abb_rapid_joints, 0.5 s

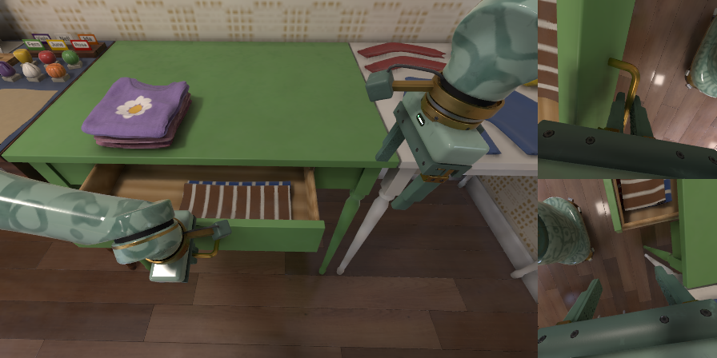R joints 132 52 -105 123 -103 94 -50, 466 -186 913, 5 12 -99, 100 0 5, 80. L joints 101 42 -113 132 -154 89 -18, 427 156 714, 25 0 -97, -97 0 -25, 10. Torso joints 171. Base. Head 0 50. Camera 222 0 1198, 64 0 -77, 0 -100 0
T_ROB_R: MoveAbsJ [131.8,51.6,-104.8,122.6,-103.0,93.9,-49.9], vmax, fine, tool0;
T_ROB_R: g_MoveTo 79.5;
T_ROB_L: MoveAbsJ [100.7,42.0,-113.3,132.2,-153.6,89.2,-17.9], vmax, fine, tool0;
T_ROB_L: g_MoveTo 9.8;
Set_torso [171.3];
Set_base [0.0,0.0,0.0];
Set_head [0.0,50.0];

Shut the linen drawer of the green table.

T_ROB_R: MoveAbsJ [131.7,51.5,-104.9,122.5,-103.0,93.9,-50.0], vmax, fine, tool0;
T_ROB_L: MoveAbsJ [100.6,41.2,-113.4,127.5,-160.6,87.2,-17.2], vmax, fine, tool0;
T_ROB_L: g_MoveTo 4.7;
Set_base [0.1,0.0,0.0];
